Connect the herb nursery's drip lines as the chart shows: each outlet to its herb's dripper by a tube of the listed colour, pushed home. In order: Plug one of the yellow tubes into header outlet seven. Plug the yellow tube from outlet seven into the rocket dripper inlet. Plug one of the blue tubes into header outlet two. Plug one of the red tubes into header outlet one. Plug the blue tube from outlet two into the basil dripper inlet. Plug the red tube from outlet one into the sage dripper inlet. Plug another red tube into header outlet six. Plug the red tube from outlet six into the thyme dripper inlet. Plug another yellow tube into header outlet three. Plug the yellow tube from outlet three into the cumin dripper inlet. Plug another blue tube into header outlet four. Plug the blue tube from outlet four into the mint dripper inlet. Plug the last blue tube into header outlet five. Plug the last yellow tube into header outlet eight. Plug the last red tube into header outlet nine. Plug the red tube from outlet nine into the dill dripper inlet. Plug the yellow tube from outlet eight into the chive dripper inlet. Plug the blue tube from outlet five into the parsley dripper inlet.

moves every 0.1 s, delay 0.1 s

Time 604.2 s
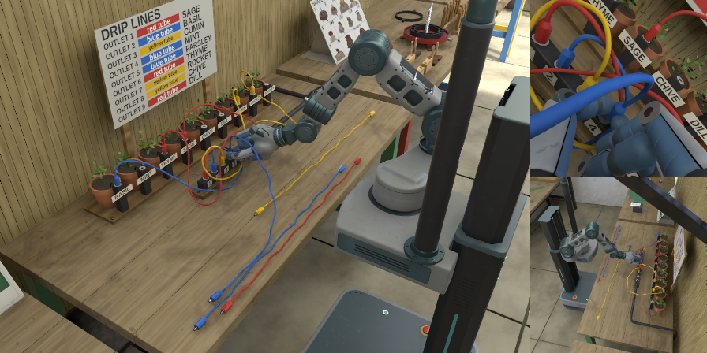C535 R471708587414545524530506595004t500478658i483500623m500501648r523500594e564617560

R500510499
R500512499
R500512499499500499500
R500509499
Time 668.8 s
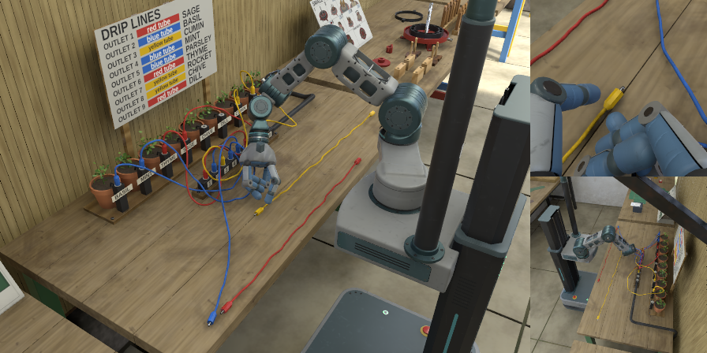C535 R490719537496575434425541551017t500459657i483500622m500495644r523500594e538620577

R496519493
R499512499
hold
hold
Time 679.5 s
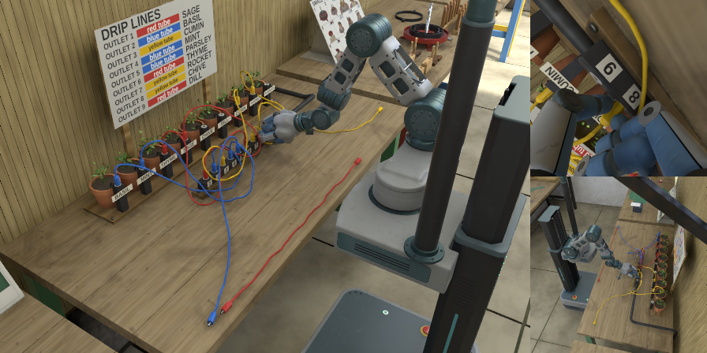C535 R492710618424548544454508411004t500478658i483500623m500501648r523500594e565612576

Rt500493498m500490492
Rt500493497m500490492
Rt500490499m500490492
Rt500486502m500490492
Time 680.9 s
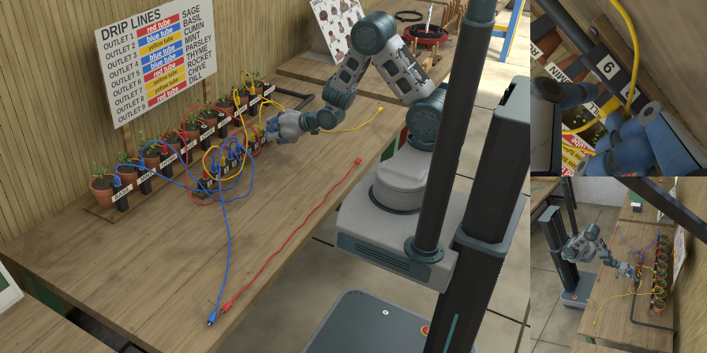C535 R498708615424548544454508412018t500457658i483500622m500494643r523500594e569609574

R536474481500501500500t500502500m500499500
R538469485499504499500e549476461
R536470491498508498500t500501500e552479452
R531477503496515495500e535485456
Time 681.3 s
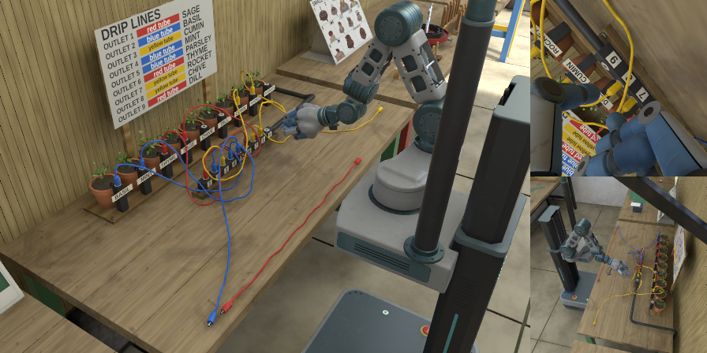C535 R512698608425548546452508413018t500458658i483500622m500495645r523500594e584600563

R524488517494522493500m500498498e515491467
R521492523494527492500
R524494519494528492500
R525496515494528492500e492498494
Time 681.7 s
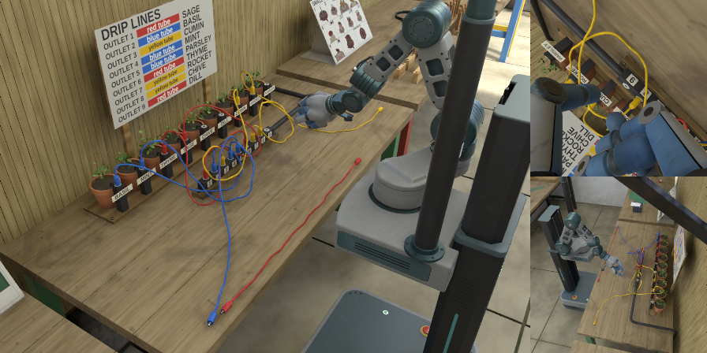C535 R524692613445558560430507429017t500459657i483500622m500495645r523500594e593596549

R526498511494528492500e488497501
R527499507494528492500e485497504
R528499502494528492500e483498506
R528499496494528491500e481499508
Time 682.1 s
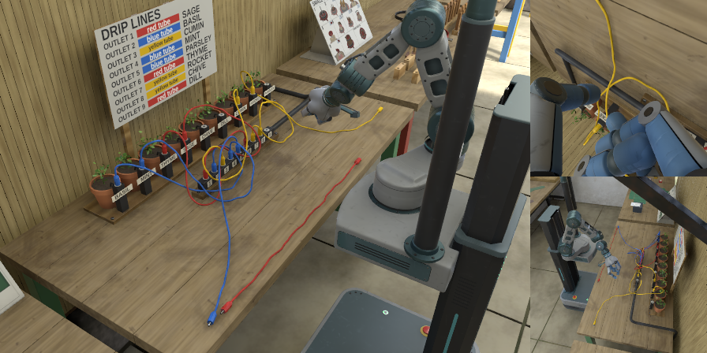C535 R536691617477568570409511460017t500459657i483500622m500495645r523500594e590594548

R527500492494528491500e480501507
R526501487494528491500
R526502482494528491500
R524505478494527491500
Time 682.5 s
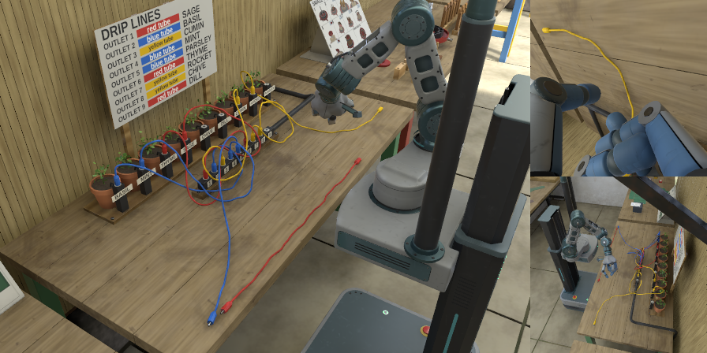C535 R549691614513575566402520497017t500459657i483500622m500495645r523500594e583594550

R522508474494527492500
R519516469493527492500
R516523467493527492500
R513531472494523492500
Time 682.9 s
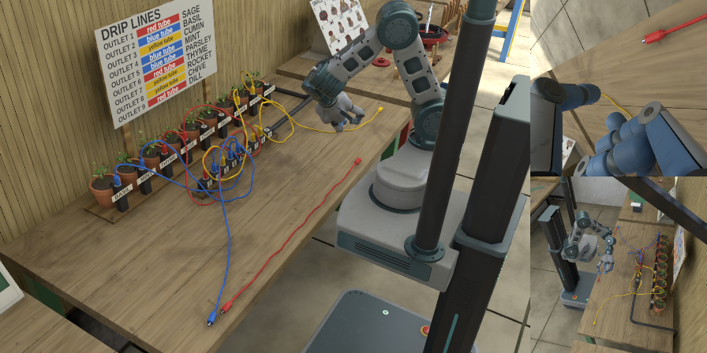C535 R560694603543577548410531531017t500459657i483500622m500495645r523500594e574598551

R509536478496517494500
R505534488497509497500e481522505
R502527496
R501515499
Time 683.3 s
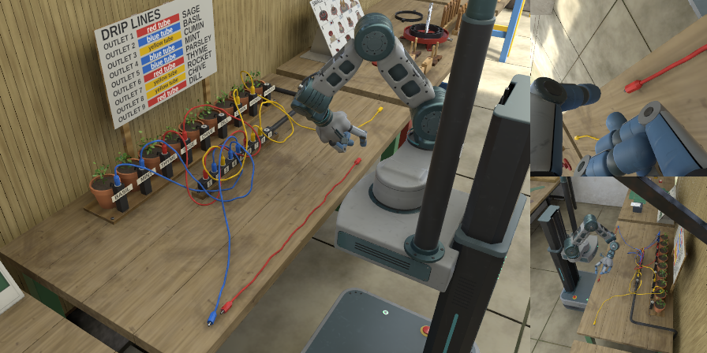C535 R564708593559574531423540550017t500459657i483500622m500495645r523500594e563606554

hold
hold
hold
hold
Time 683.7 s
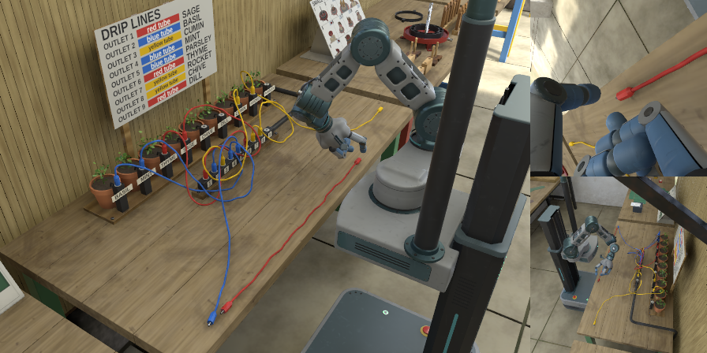C535 R564712593559575530423541550017t500459657i483500622m500495645r523500594e562608554

R502510505500501500500
R504520510
R504524510500501500500
R503522507
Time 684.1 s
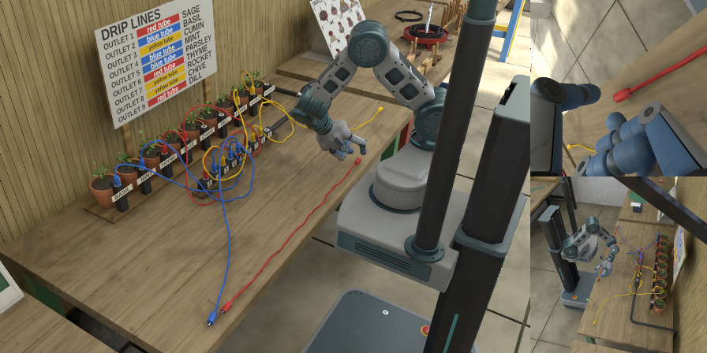C535 R565716595560575530424541551017t500459657i483500622m500495645r523500594e560611556

R502518503
R501515502
R500509500
hold
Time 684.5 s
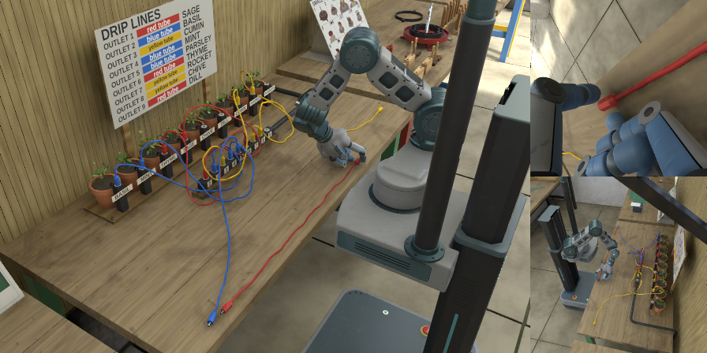C535 R566724597560575529424541551017t500459657i483500622m500495645r523500594e557616559

Rm500498498
Rm500497498
Rm500495497
Rm500494497
Rm500494496
Rt500507503m500499500
Rm500497497
Rt500508502m500496495
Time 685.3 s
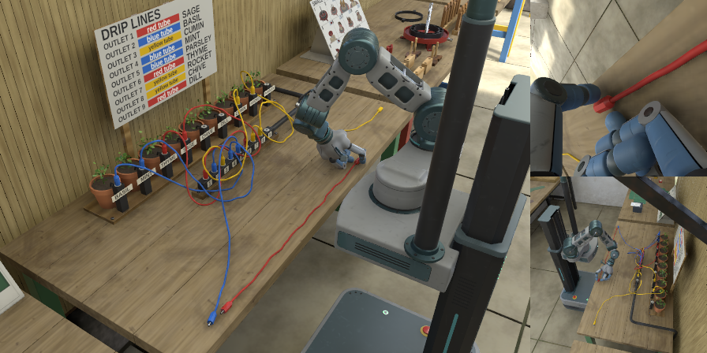C535 R566725597559575529424540551015t500460658i483500622m500494644r523500594e556616559

Rt500513499
Rt500514498
Rt500515498m500497498
R498502501500500501500t500516496
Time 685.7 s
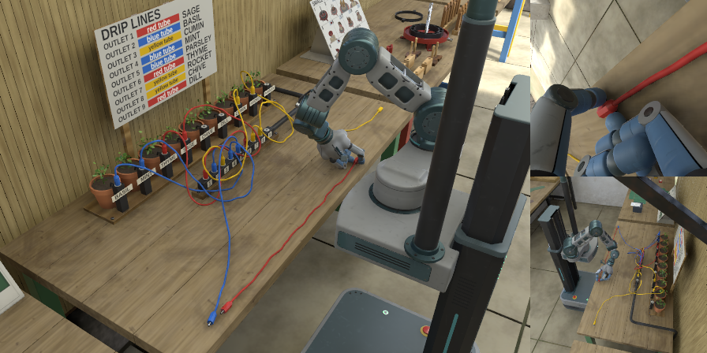C535 R566724596560574529424541551007t500468661i483500622m500494644r523500594e556616559

Rt500519493m500495497
R498503502t500522491m500494496
Rt500522491m500492495
Rt500522490m500491493
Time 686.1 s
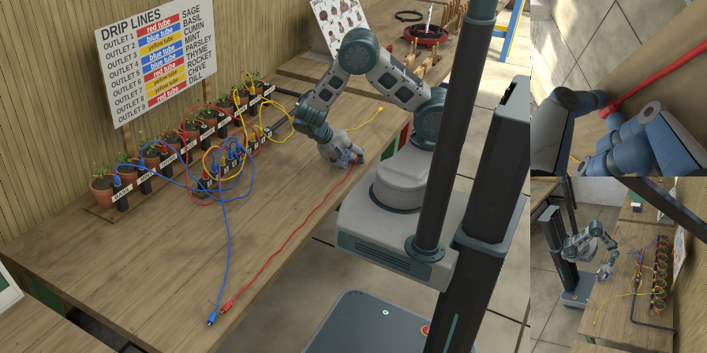C535 R567724596561574528425542551005t500471661i483500622m500495645r523500594e556616559

Rm500491492
Rm500490491
hold
R498501502
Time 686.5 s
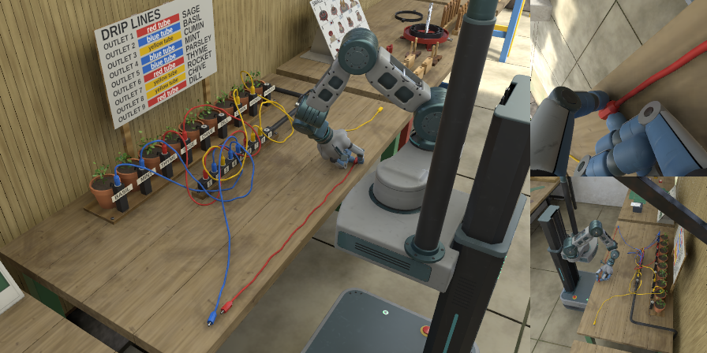C535 R567724596561574528425542551005t500472660i483500622m500495645r523500594e556616559

R498492502
R498480501m500490491
R500466500m500490491e518481493
R500462499t500520491m500490492
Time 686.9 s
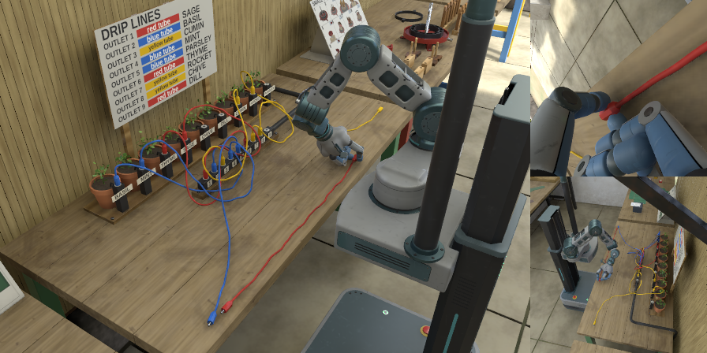C535 R566720597560575529424541551004t500474660i483500622m500497645r523500594e558613558

R501474500m500491493
Rt500520491
R500499500m500491494
hold
